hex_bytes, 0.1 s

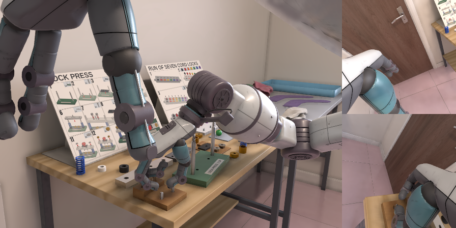R -15 347 668, -1 100 1, -96 0 -26, 6, tips 24 39 133, 27 77 136, 9 54 93. L -86 81 269, 0 100 0, 88 0 -47, 119, tips 22 14 152, 30 -130 154, 6 -130 154. Base. Camera 387, 0 24 97, 100 -2 0

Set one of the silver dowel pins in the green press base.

7F480E83E800800800F24800800800800800800800800800800800800800800800000800800800800800800800800800800800800
